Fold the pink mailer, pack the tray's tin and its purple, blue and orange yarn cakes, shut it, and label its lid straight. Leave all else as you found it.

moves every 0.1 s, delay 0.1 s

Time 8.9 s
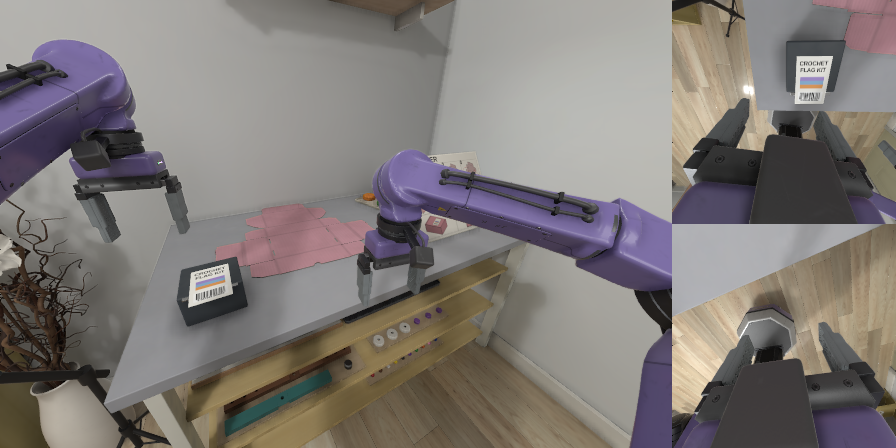C525 R525574333500600500596500529094e597537293 L420543336500600500596500529094e430528262

hold
L505505495
L512513487501500500500
L516519480502500501500
L517523473503500501500
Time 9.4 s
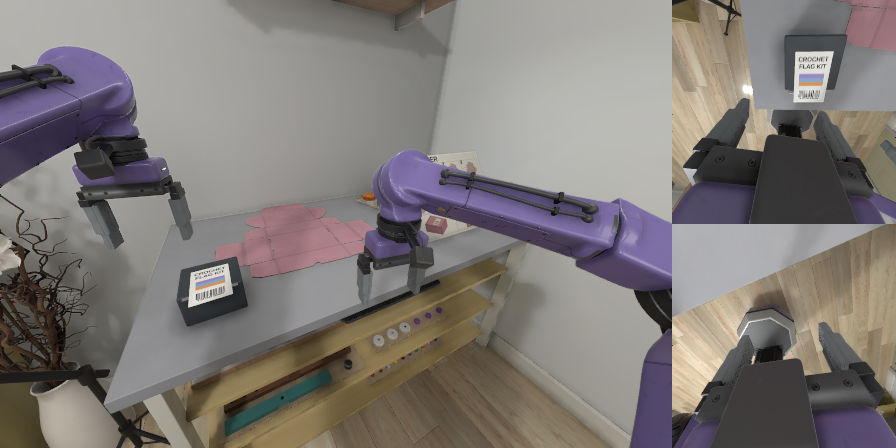C525 R525574333500600500596500529094e597537293 L423546333500600501596500529094e431523257

L517528466503500501500
L513532461503500500500e495478444
L510531460502500500500e457491450
L507529461502500500500e428505460
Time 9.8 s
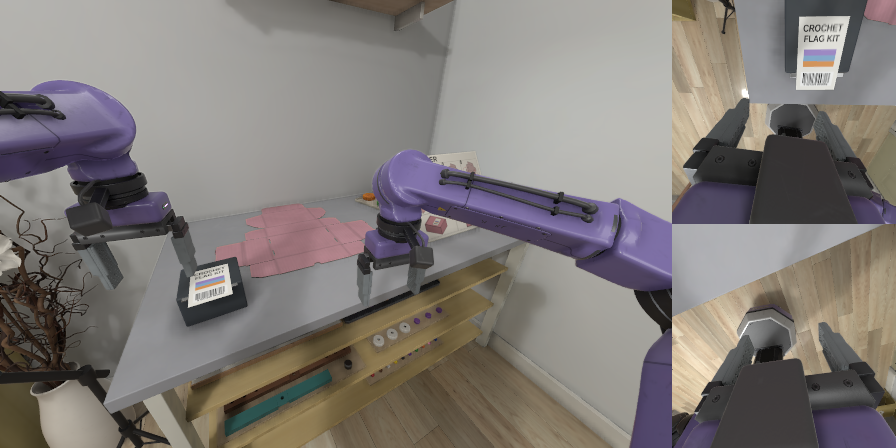C525 R525574333500600500596500529094e597537293 L428557320498600505596500529094e434512237

L504529461503500501500e420517466
L502532458503500501500e426526470
L501535457503500501500e435532473
L499538458502500501500e444535476
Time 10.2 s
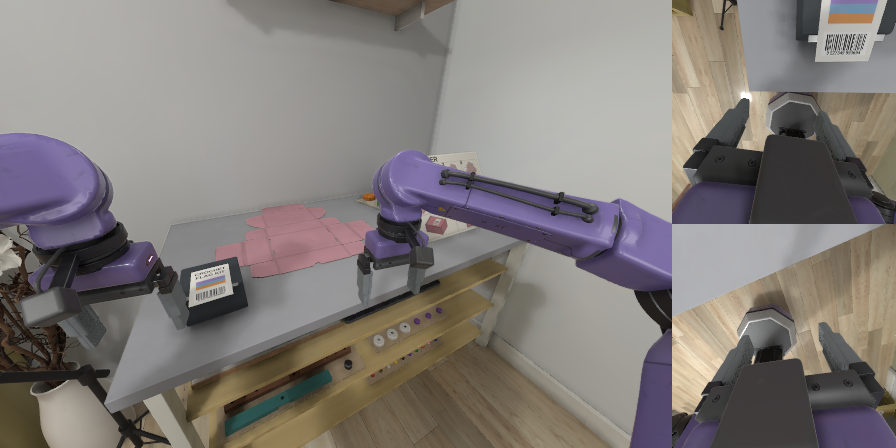C525 R525574333500600500596500529094e597537293 L430568305497600509596500529094e407517222

L497542461502500501500e449539482
L497545465502500501500e453544487
L498549471502500501500e457548494
L499552477502500501500e463549500
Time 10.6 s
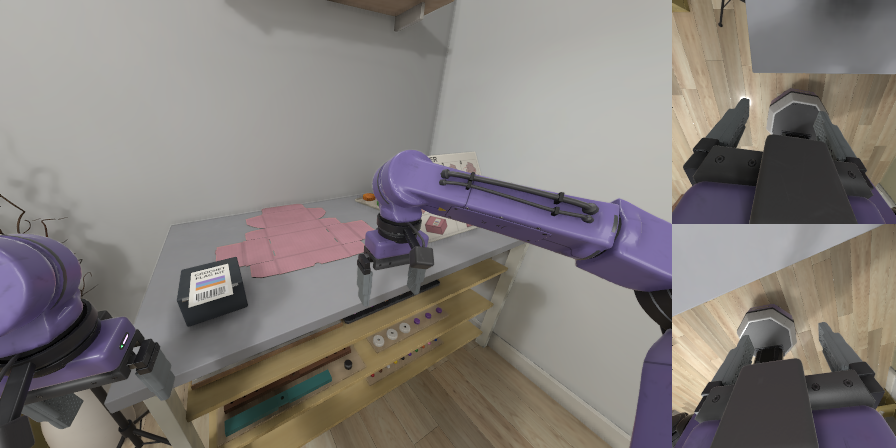C525 R525574333500600500596500529094e597537293 L430584291496599514596500529094e387531215

L502555485502500501500e470546508
L503552492502500500500e479537510
L503535497e489522508
L502516499
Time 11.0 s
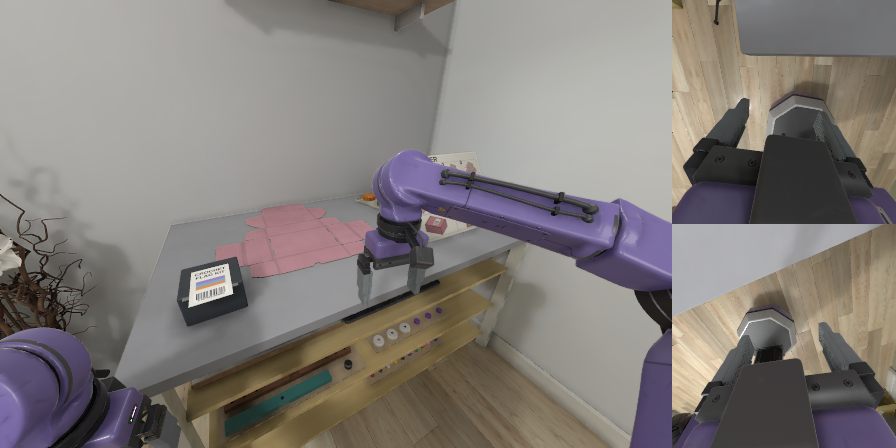C525 R525574333500600500596500529094e597537293 L430604286495599516596500529094e375549216

hold
hold
hold
R500498500 L500498500
R500495500e500495500 L500494500e500495500
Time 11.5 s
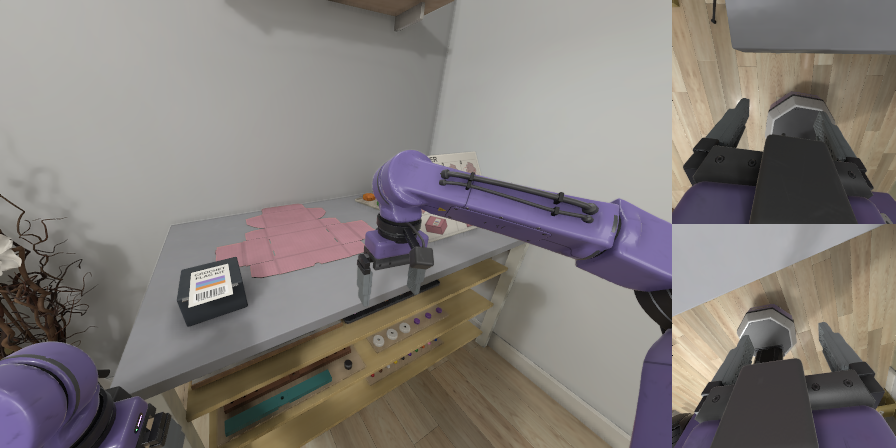C525 R525574333500600500596500529094e597537293 L430606286495599517596500529094e374551217

R500489500e500489500 L500489500e500489500
R500483500e500483500 L500483500e500482500
R500477499e500478500 L500478500e500478500
R500472499e499474499 L500472500e501474499
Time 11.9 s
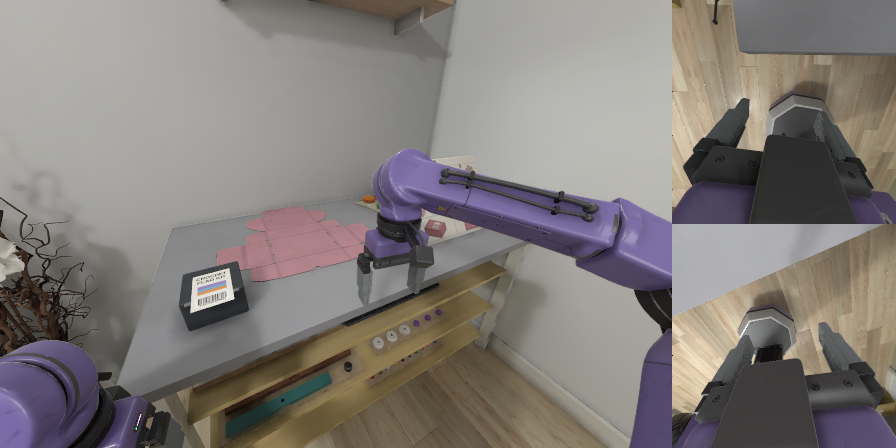C525 R525574333500600500596500529094e597538293 L430606286495599516596500529094e374552217

R500471500e499473499 L500470500e501474499
R500472500e499474499 L500471500e501474499
R500476500e500476500 L500476500e500476500
R500477500e500477500 L500477500e500476500
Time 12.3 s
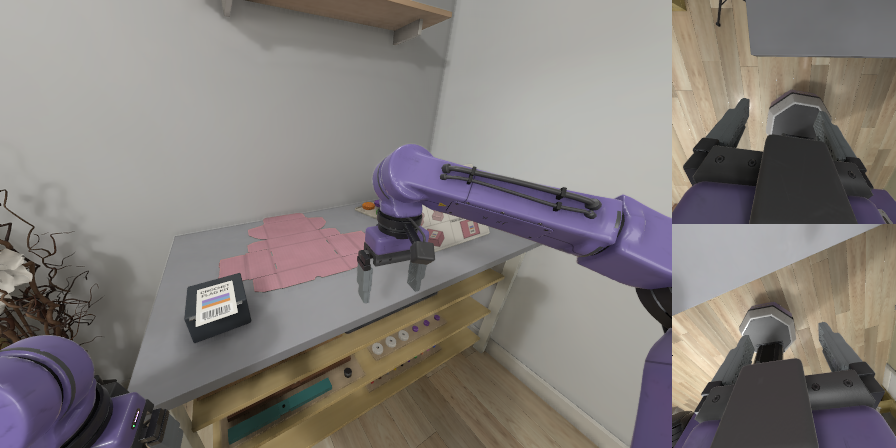C525 R525572333500600500596500529094e596538293 L430604286495599517596499529094e374551217

R500477500e500477500 L500477500e500477500
R500477500e500477500 L500477500e500477500
R500477500e500477500 L500477500e500477500
R500478500e500477500 L500478500e500477500
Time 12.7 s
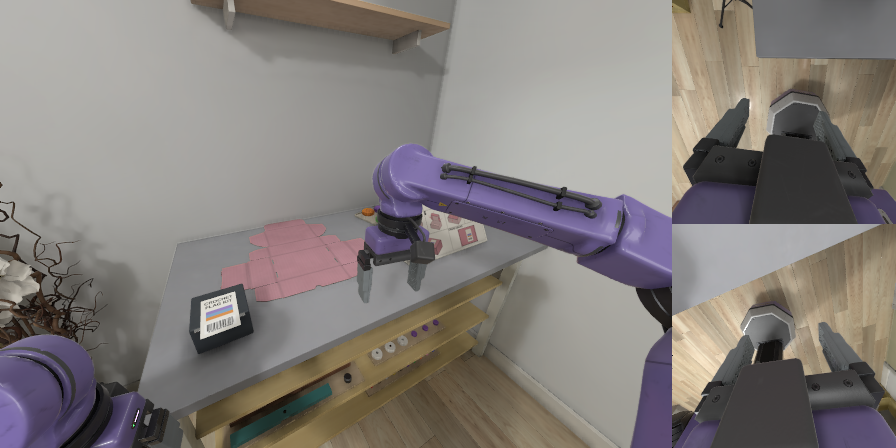C525 R525572333500600500596500529094e596537293 L430604286495599517596500529094e374551217

R500477500e500477500 L500477500e500477500
R500478500e501477500 L500478500e500478500
R500477500e501477500 L500477499e500478500
R500478500e501477500 L500478499e500477500
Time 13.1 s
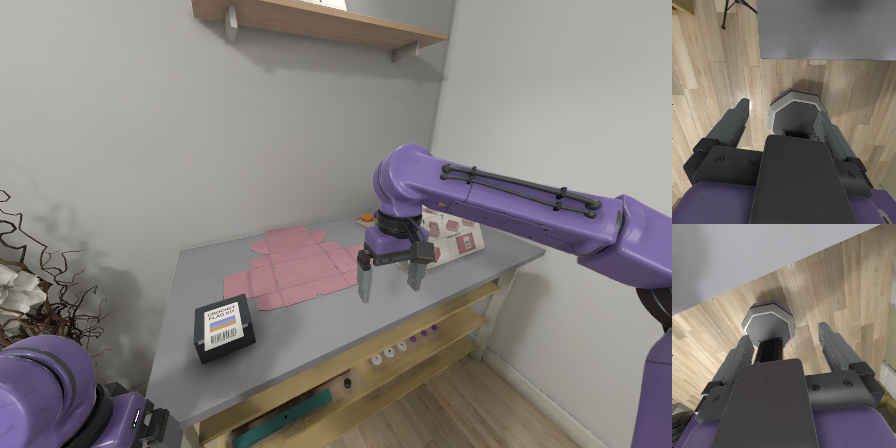C525 R525572333500600500596500529094e596537293 L430604286495599516596500529094e374551217

R500476500e500477500 L500476500e500476500
R500477500e500477500 L500477500e500477500
R500476500e500477500 L500476500e500477500
R500477500e500477500 L500477500e500477500
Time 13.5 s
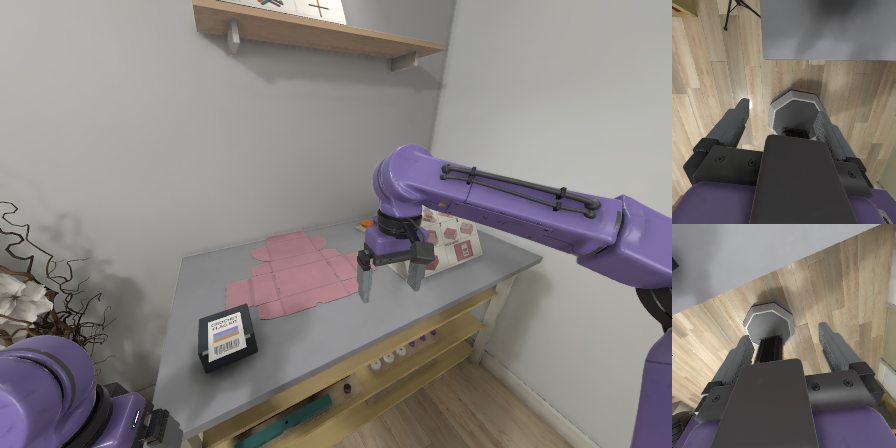C525 R525573333500600500596500529094e596537293 L430604286495599516596500529094e374551217

R500478500e501478500 L500478500e500477501
R500482500e502479501 L500482500e499479501
R501487500e502484501 L500487500e499483501
hold
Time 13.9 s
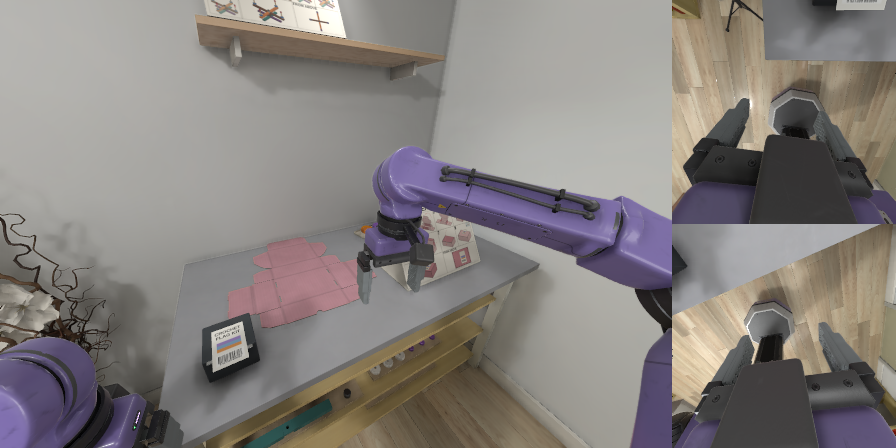C525 R525574333500600500596500529094e597538293 L430605286495599516596500529094e374551217

R500498500
hold
hold
hold
hold
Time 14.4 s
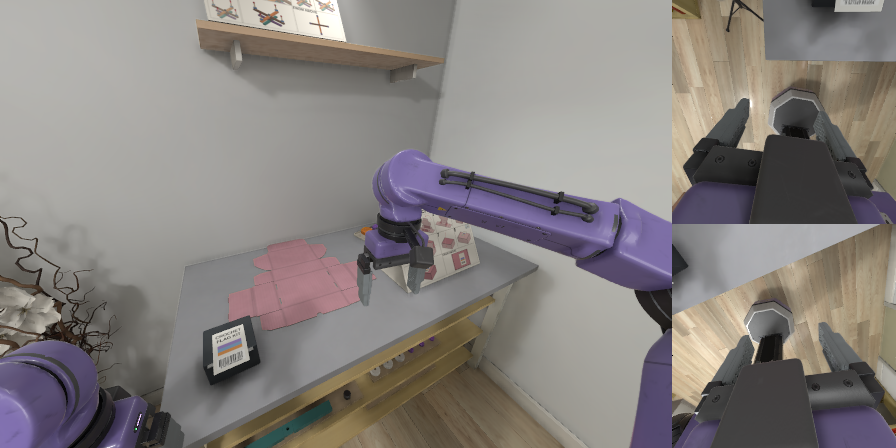C525 R525574333500600500596500529094e597537293 L430606286495599516596500529094e374551217

B506500495
B518500485
B532499473
R500502505 B544499462
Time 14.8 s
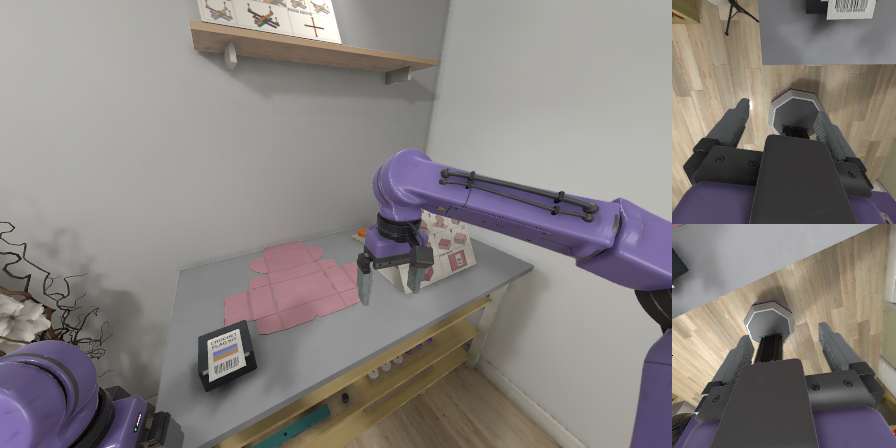C524 R525574334500600501596499529094e596537294 L430606286495598517596499529094e374551216

B553498455
R501501502 L501500503 B559497450
B562497447
B562497449
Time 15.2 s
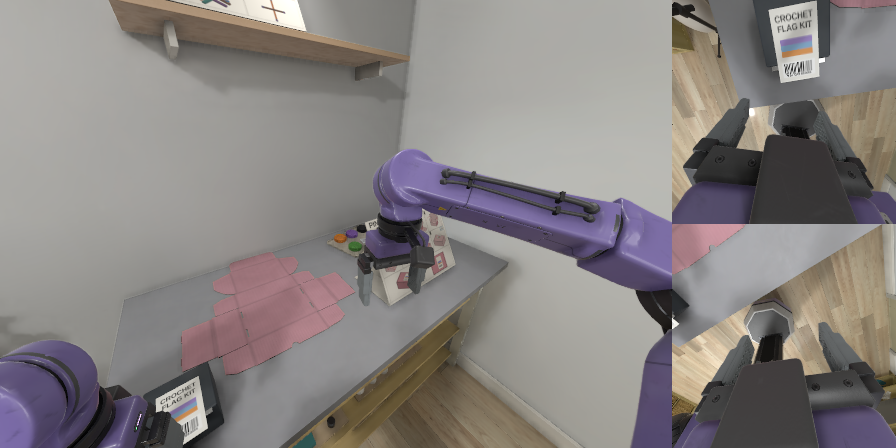C525 R526574333500600500596500529094e597537292 L431606286496599517596499529094e375551211

B559497451
B553498456
B543498465
L501499497 B531499475
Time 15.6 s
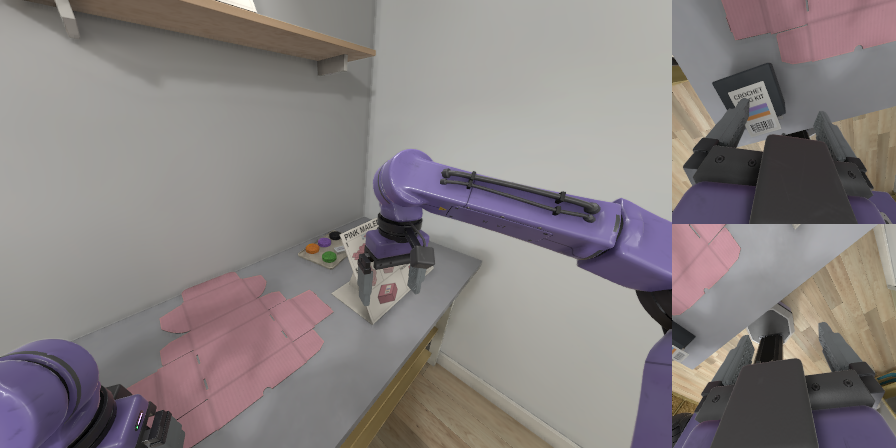C525 R526574333500600500596500529094e597537291 L431606286496599516596500529094e375550212

B517499486
R500498496 L500499496
hold
hold
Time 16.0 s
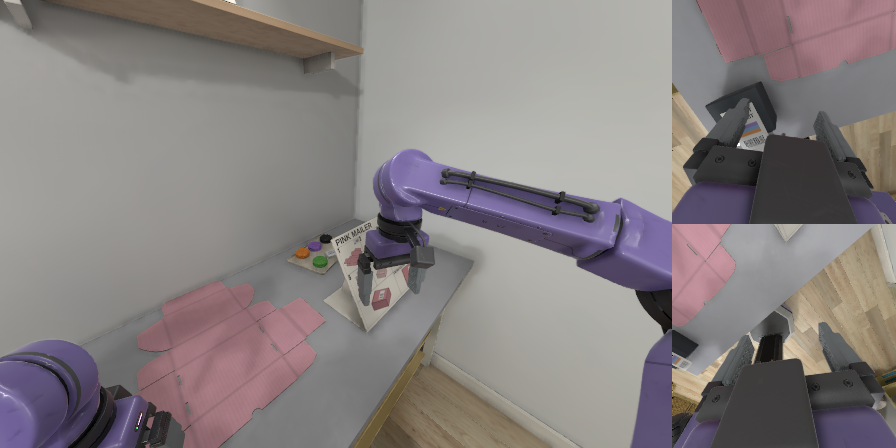C525 R526574333500600500596500529094e597537292 L431606286495599516596500529094e374550217

hold
L500500501
hold
hold
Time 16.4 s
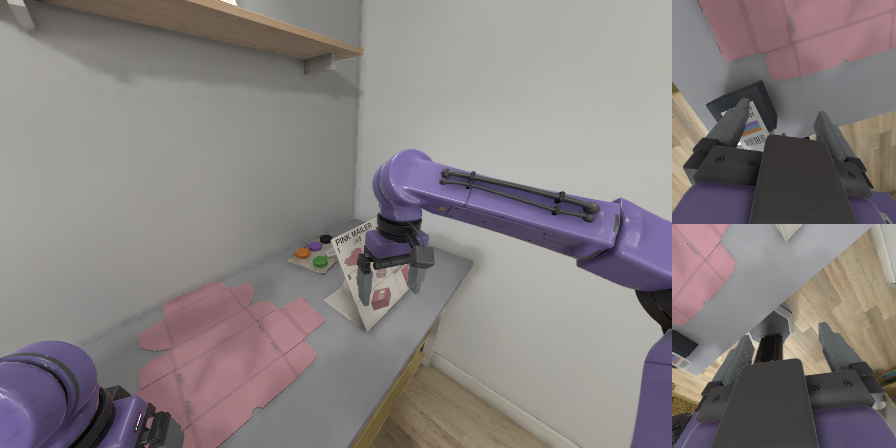C525 R525574333500600500596500529094e597537292 L430606286495599516596500529094e374550216

hold
hold
L500500501
hold
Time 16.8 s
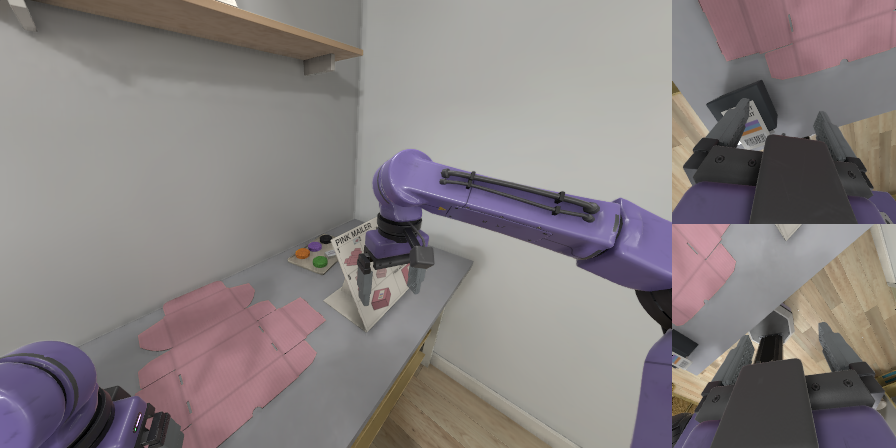C525 R525574333500600500596500529094e597537293 L430606286495599516596500529094e374551217

R499501500 L502499501
R492512505500497500500 L516494510499498500500
R485526511500495500500 L534488522499495499500
R480537517500493500500 L549487529498493499500e537456548
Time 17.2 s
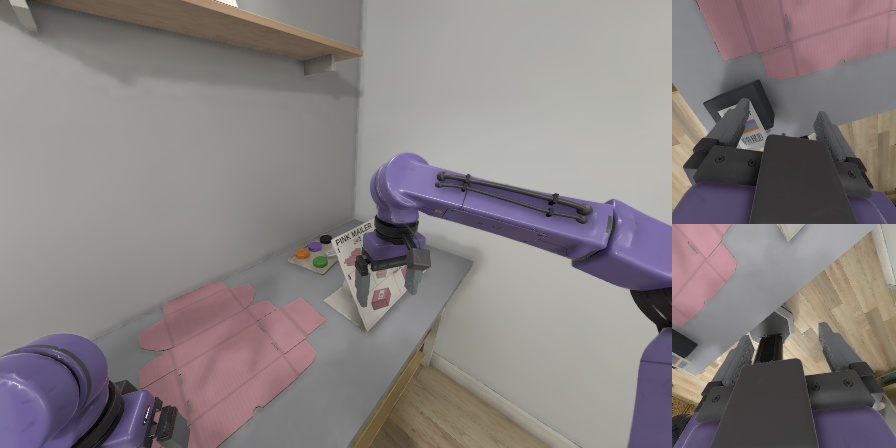C524 R524576334500600501595499531094e597537294 L434605288495599516595500531094e376548219

R479540518500493500490 L556491529497492498491e542462550
R478539517500492501500 L558501522497491498500e544470548
R477538515500492501490 L556512514497490497489e543478544
R476538516500492501500 L545529503497488497500e534490537
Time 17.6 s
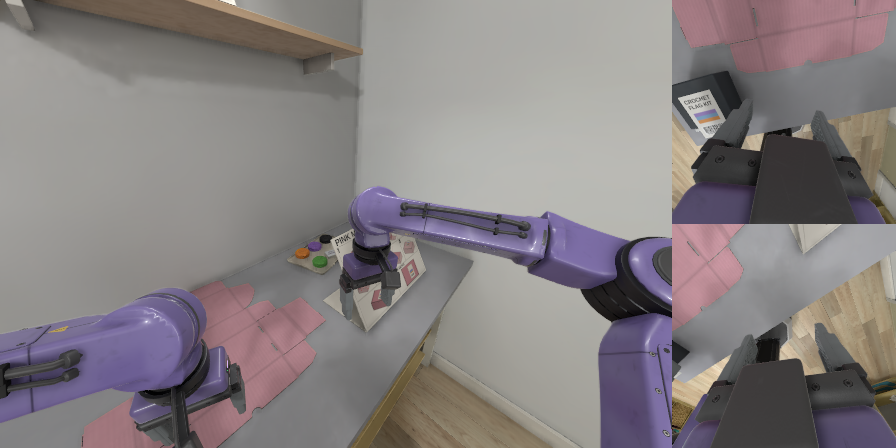C525 R516591340501600500592500540074e591541301 L454602297495599511591500541074e390533237

R477538517501492500489 L529543496496487497485e521500529
R477539517501493500500 L502550490496488497500e502509516
R476538516501493500490 L478548488497489497481e484515503
R476538516500492501500 L459542487498491497500e470520490
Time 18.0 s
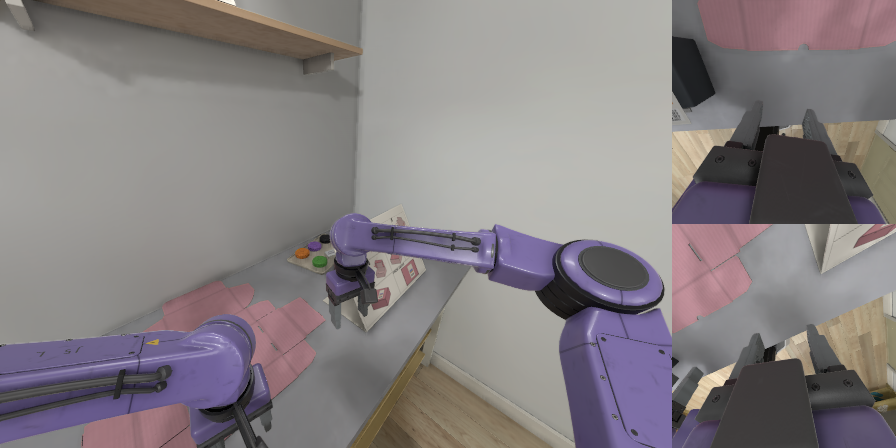C525 R507606346501600500587499549052e583547309 L462618296496600505584500555045e400531248

R476538516500492501490 L450536489498492498487e464523482
R477539516500492501500 L446529492498494499500e463525475
R477539517501493501490 L444525494498495499491e465526471
R477539517501493500500 L442522495498495500500e467527467
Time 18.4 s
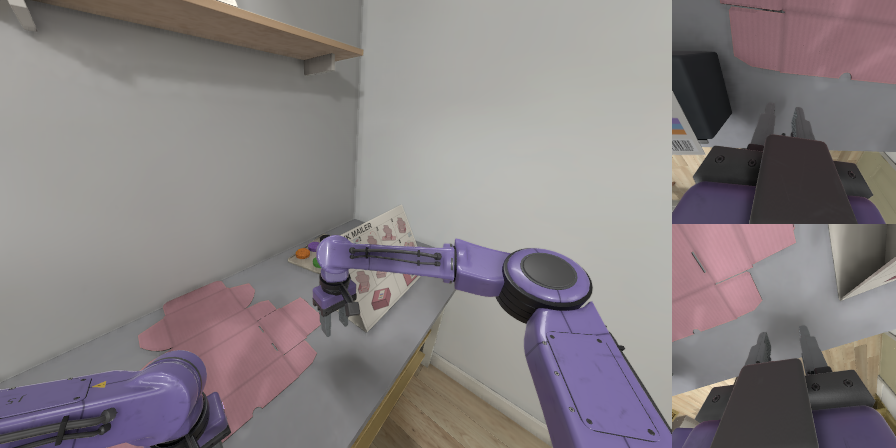C525 R498620353500600499582500558032e574554316 L443631292499600503578499563017e388540243

R477538516501492500489 L440519497499495500493e471528465
R477538516501492500500 L439517498499496500500e475529464
R478537516501493501490 L441514499499497500497e479527466
R484528512500495501500 L456510500499498501500e487520477
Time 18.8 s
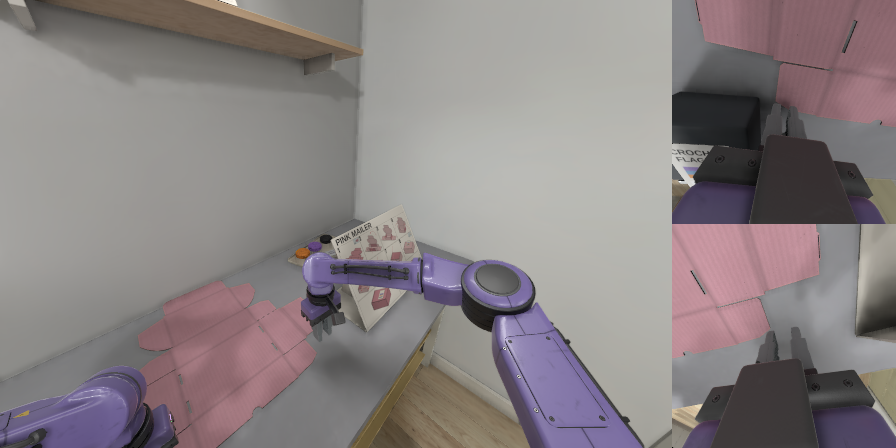C525 R490635359501600500575500566012e564562320 L421639291501600501574499567005e376550230

R491516507500497501500 L474505500499499501500
L488503499
hold
R499499500501500500500
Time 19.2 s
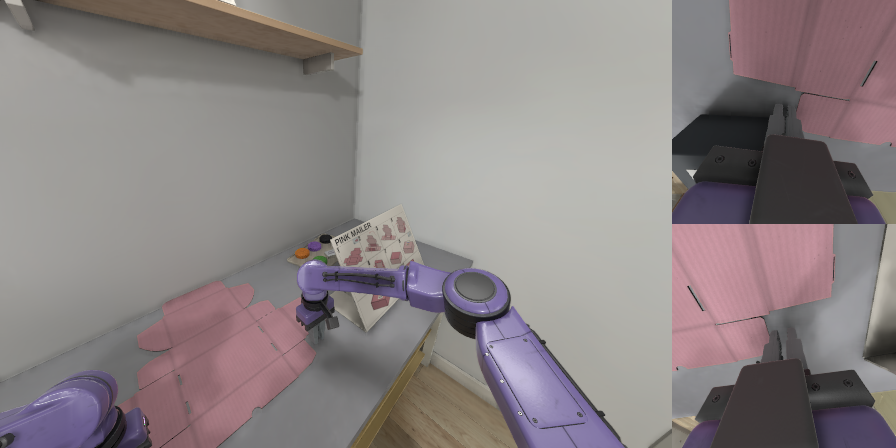C525 R486641361500600499573501568012e558568322 L412641291500600500573500569005e372556223

R501500501501500500488 L500499501500500500494
hold
hold
hold
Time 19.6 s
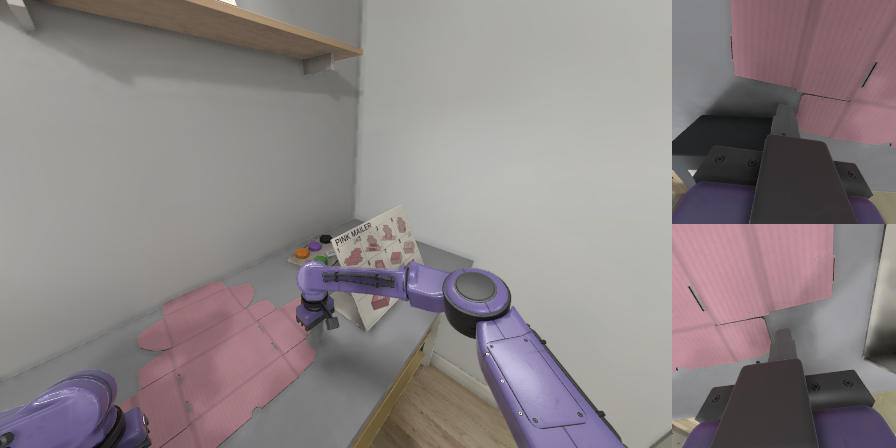C525 R486641361500600500573500569000e558567322 L412641291500600500573500569000e372556223

hold
hold
hold
hold
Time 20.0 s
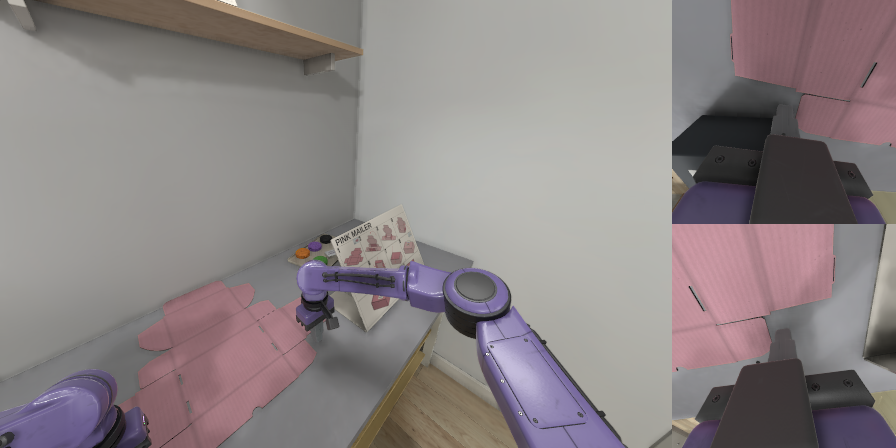C525 R486641361500600500573500569000e558567322 L412641291500600500573500569000e372556223

R497508498 L503509501
R494516496 L505516503
R492516494 L507515506
R492509494 L507507508
R494502495 L505503506501499500500
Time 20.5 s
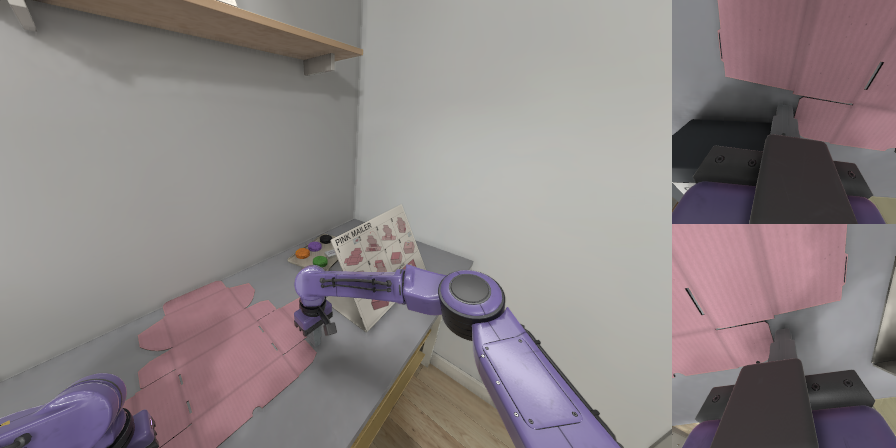C525 R485645360500600500573500568000e557569322 L413645292500600499573500568000e373556227

hold
L501503502
R498502499499499500500
hold
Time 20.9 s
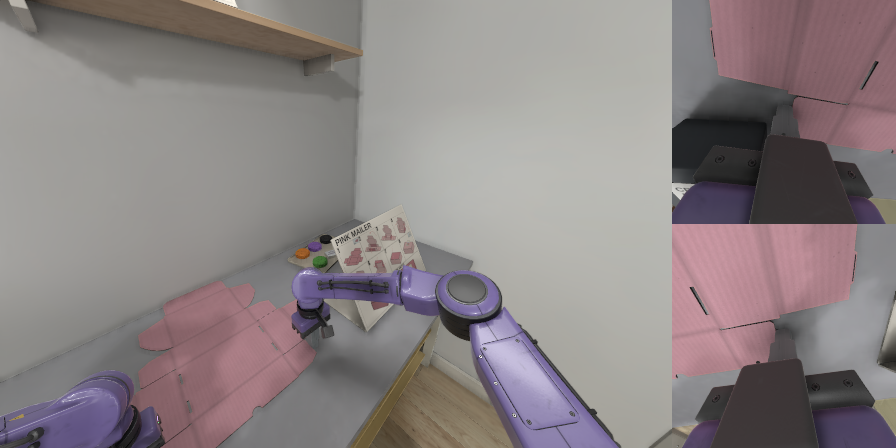C525 R483645360500600501573499568000e555569322 L414645294500600500572500569000e374555229

hold
hold
R506502487499505501500e513498500 L499503501500505500500
R514502475499509501500e524494499 L497503501500509500500
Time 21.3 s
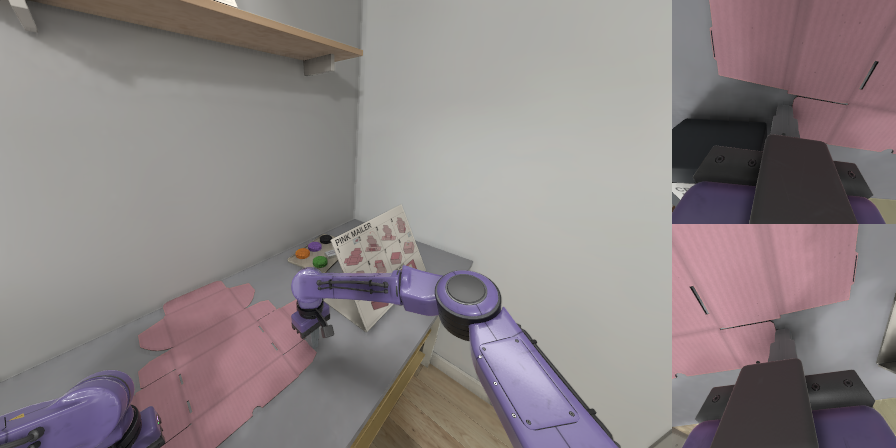C525 R484645360501600501573499569000e555569322 L414645294500600500573501569000e374555230

R519502465499512500500e530490497 L495503500500512500500
R519502462499512500500 L494503500501513499500
R517502461499513500500 L494503501501513499500
R516503460498513500500 L494503501500513500500e497508497
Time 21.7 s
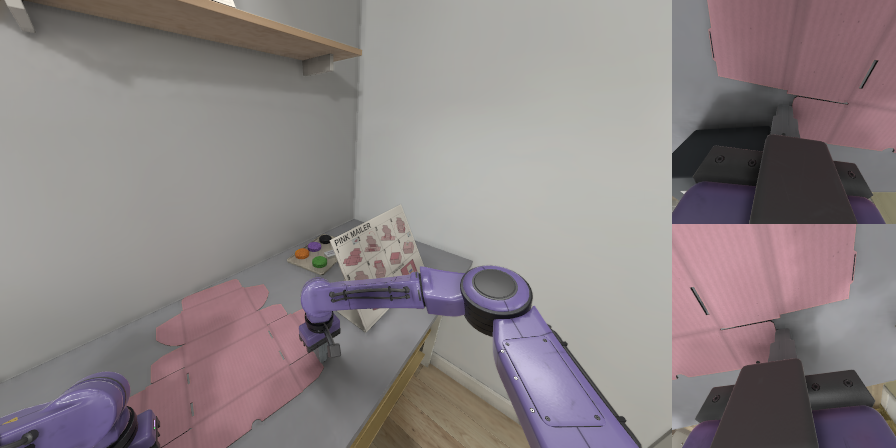C525 R491645348500600502582499557000e564566321 L413645293500600500583500556000e372556228

R515503459498513500500 L495503503500513500500
R514503460498513500500e519493494 L496503504500513500500
R514503459497513500500 L497503505501513500500
R512503461497512500500 L497503506501512500500
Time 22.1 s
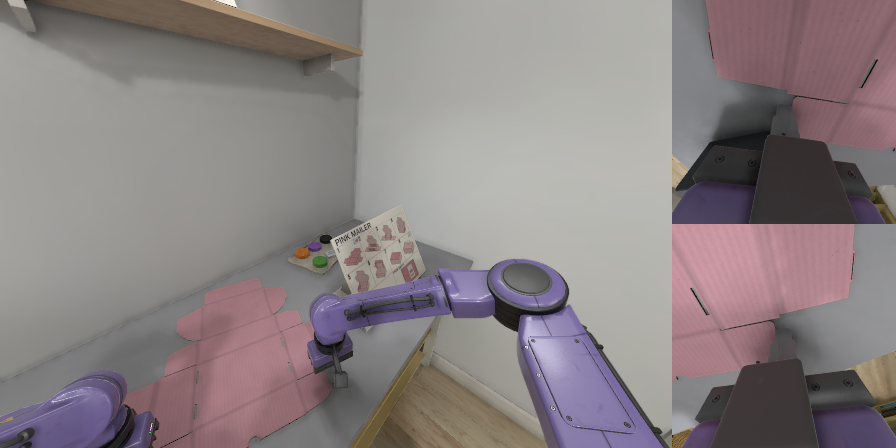C525 R497645335500600503591499542000e573561319 L411645294500600499591500541000e372558227

R508503470497509501500 L498503506501508500500
R503501482498505500500 L500501505500505500500
R500492491499502499500 L501492504500502502500
R497482496500500496500 L503482503499500504500
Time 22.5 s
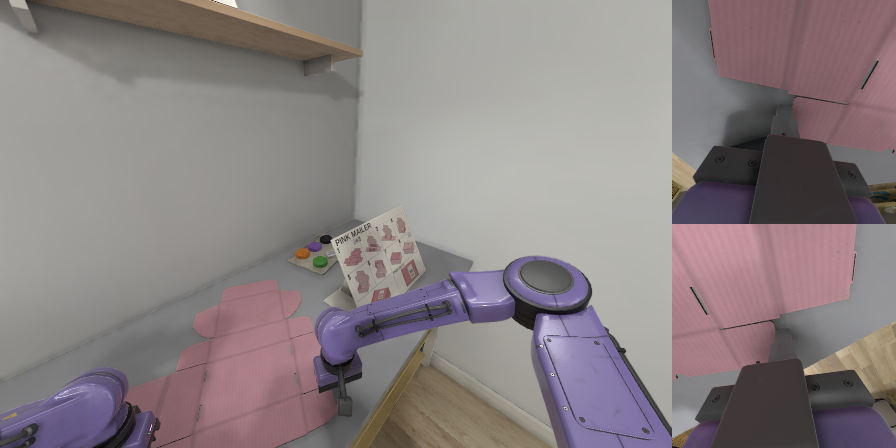C525 R501645326501600501595499532000e578558317 L411645295499600499595501532000e372558228

R493474497502500491500e479479497 L507474502498500509500
R490472495503500487500e465476497 L511473502496500513500
R487476495504500485500e458476496 L513476503495500515500
R488483496504500487500e463481495 L511483504496500512500
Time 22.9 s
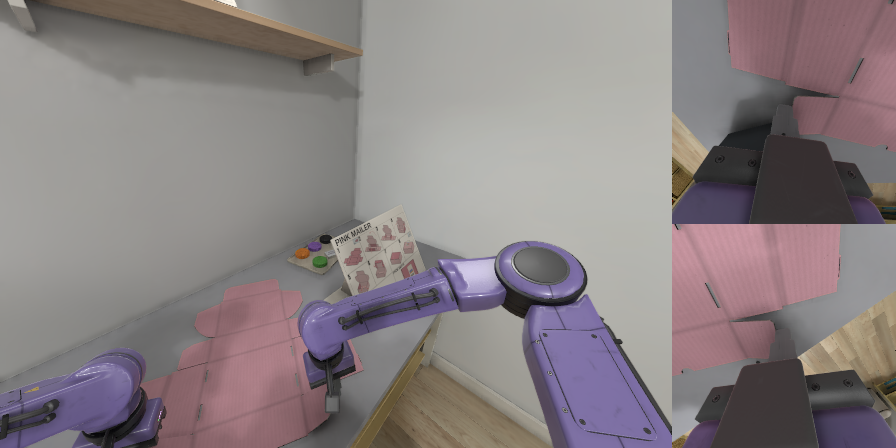C525 R499636325514599505594485531000e571551315 L413636296485599495594516532000e377550233

R499499500500500498500 L500498501500500501500
R511515504497500511500 L488515497504500489500e476527475
R514528505494500518500 L486528495506500482500e467543464
R509530503494500518500 L491531497506500483500e474541470
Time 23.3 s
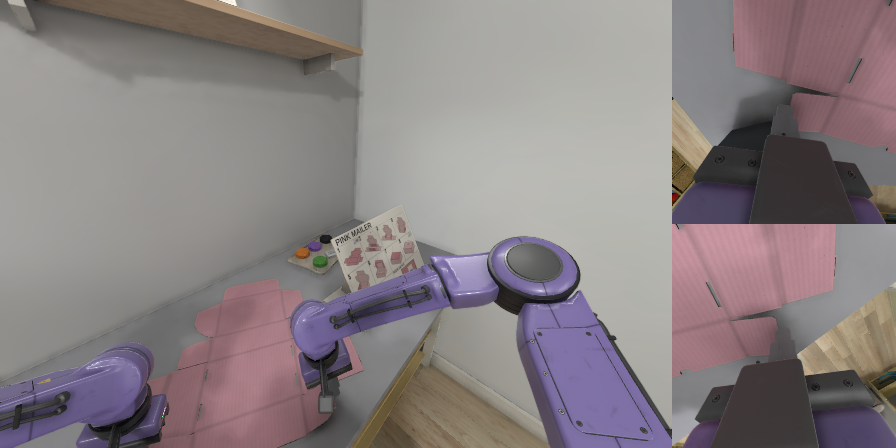C525 R500637325513599505594486531000e567549314 L412637295487599495594514532000e379548234

R501522500496500512500 L499522499504500489500
R497510499 L504510501
R495496498 L506496502
R494486498 L506486502
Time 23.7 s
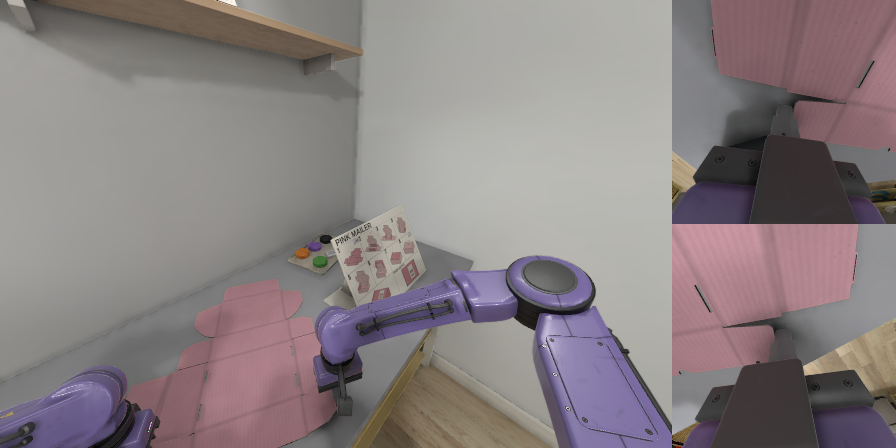C525 R501644325500600500595500532000e578557316 L411644295499600500595501532000e372558227

R490477497 L510477503
R486472495e491488497 L514472504
R479472493e485486498 L520472506
R474476492e480489500 L525476508500500499500
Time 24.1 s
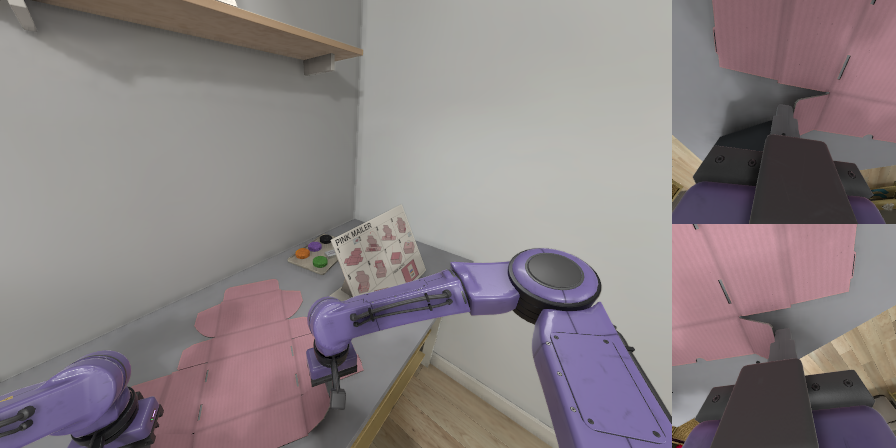C525 R497635324500600500595500532000e576553315 L415635296499600500595501532000e374554228

R470483490499500504500 L530483510501500496500
R468491489497500508500 L533491511502500492500
R467500489496500512500 L533500511504500488500e500506509
R468508490495500514500 L532508511505500486500e495514507
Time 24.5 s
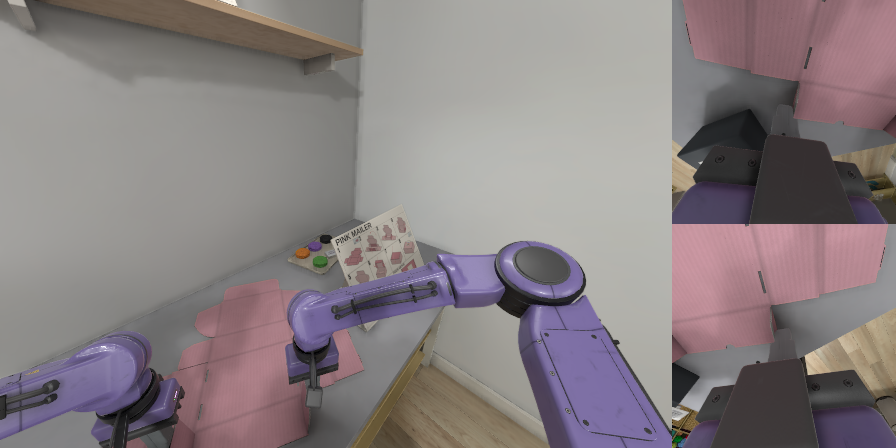C525 R486629320494600498595506532000e570551315 L426629300506600502595494532000e377549233

R471517491495500515500 L529518510505500484500
R475524492495500515500e503528510 L525524509505500484500
R480530493496500512500e501528509 L520530507504500488500
R485531495498500508500e497525508 L515530505503500492500
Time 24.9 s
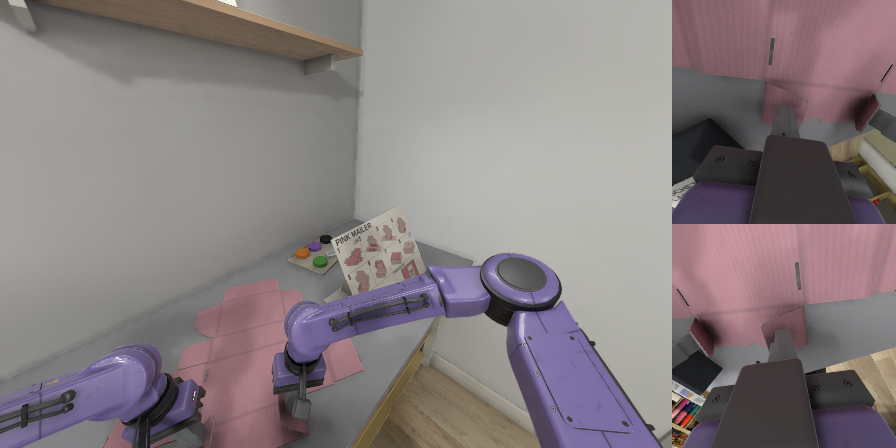C525 R475636317476597492592526531000e569558318 L437636304525597508591474531000e376555236

R491522497499500504500e495515505 L509522503
R499508499 L501507500
R513488504 L487488495
R528474509 L472474491
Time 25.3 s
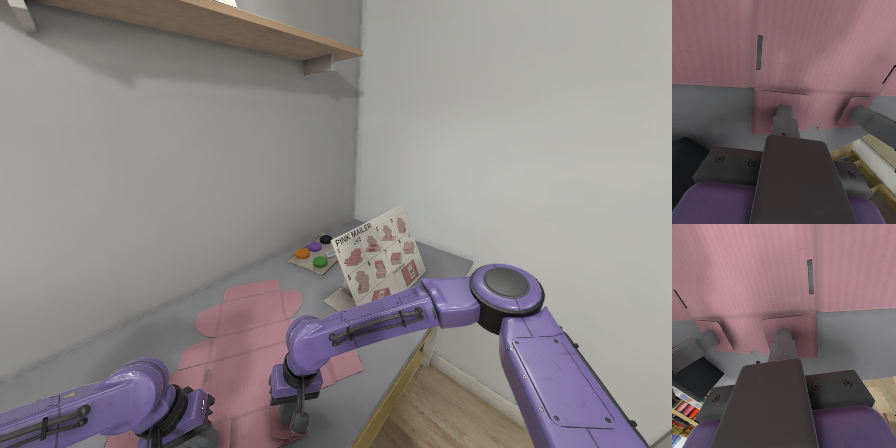C525 R472642316471595490590531530000e568564320 L439642304529595510590469530000e375559239

R542470515501500498500e543490486 L458470487500500502500e487508456
R547477519501500496500e542495485 L452477488499500504500e488512460
R537489532501500494500e525498491 L452489504498500506500
R522499546502500493500e502499499 L455499524497500507500
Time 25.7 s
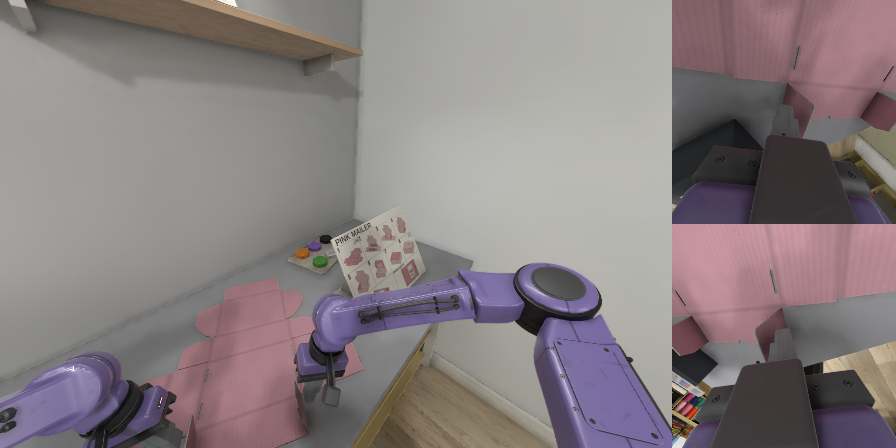C525 R487633322473596491591528530000e581561317 L424633301527596510591472530000e371562225

R508506556502500491500e483502507 L460506540496500508500
R500509559503500491500e471505511 L465509546496500508500
R496509558503500492500e467505511 L468509548497500509500
R496509557503500492500e462507511 L468509549498500509500
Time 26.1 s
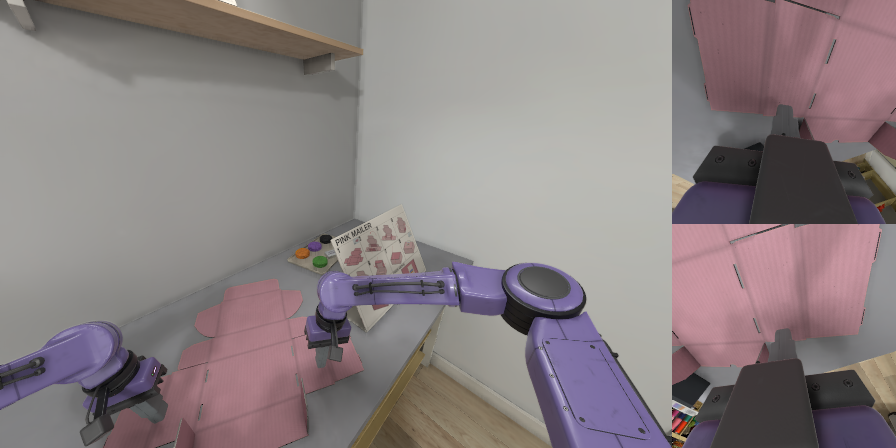C525 R490635342483598494593518531000e578562317 L410635314518598505593482532000e373559232

R496509558503500492500e460510510 L469509550498500509500
R496510559504500492500e458512508 L469509550498500509500
R495510559504500492500e453515506 L469509550498500509500
R495509555504500492500e451518503 L470509547498500508500
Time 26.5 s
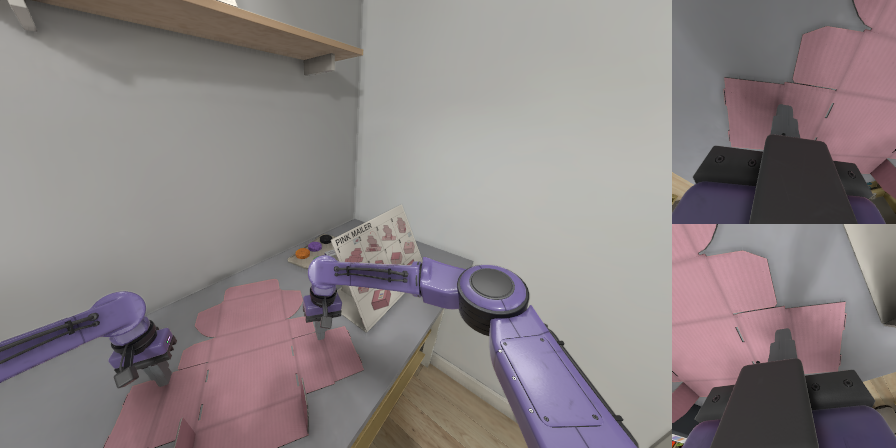C525 R488638364493600497595507532000e564565321 L398638333507600501595493532000e381559251

R496506539503500494500e462517501 L478506534499500506500
R498503521e478509500 L488503519
R500500508e492504500 L496500506501500502500
hold
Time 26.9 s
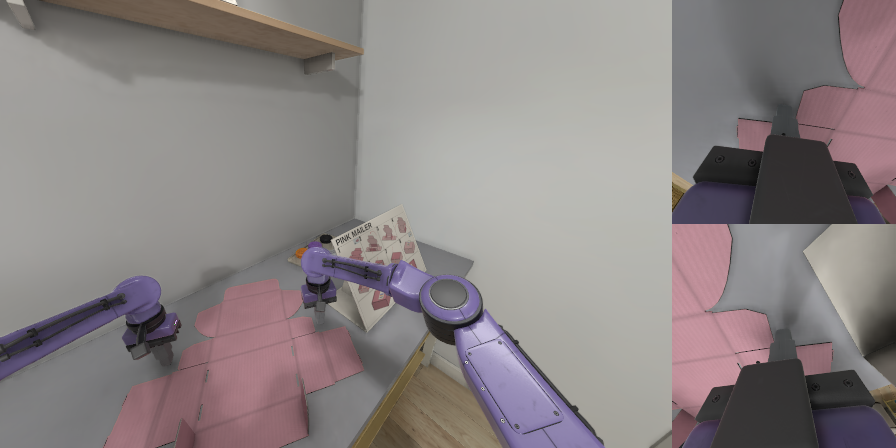C525 R487641377500600499595500532000e549571321 L391641344501600499595500532000e390564263

L500499500
hold
hold
hold
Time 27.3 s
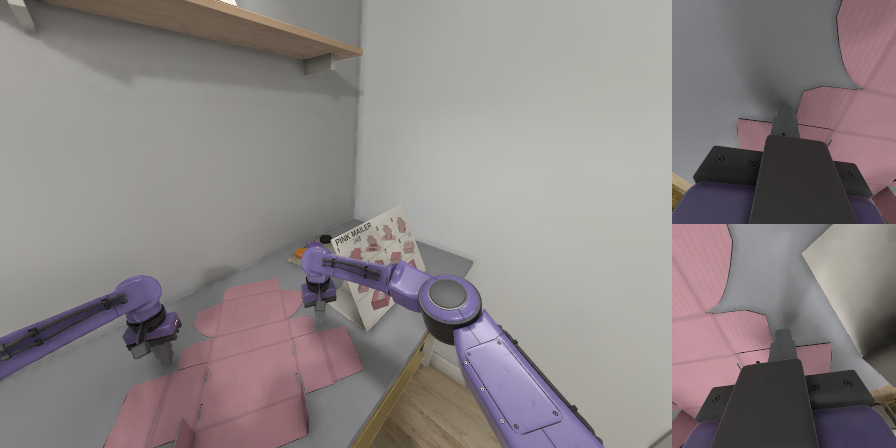C525 R487640377500600500595500532000e549571322 L390640345500600500595500532000e390564263

R497508500 L503508502
R494516500 L506516504
R491516499 L508516505
R491508498 L508508504
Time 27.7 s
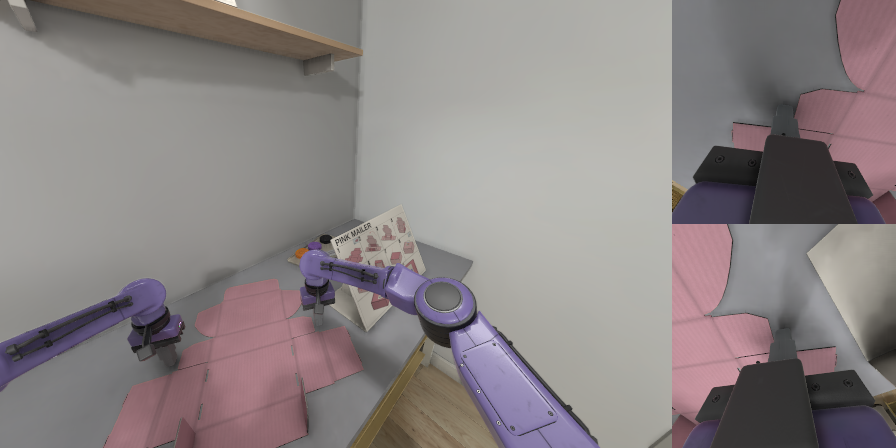C525 R486644377500600500595500532000e547573322 L392644346500600500595500532000e390565265

R494501498 L507501502
hold
hold
R497491499500500498500 L503491501500500501500
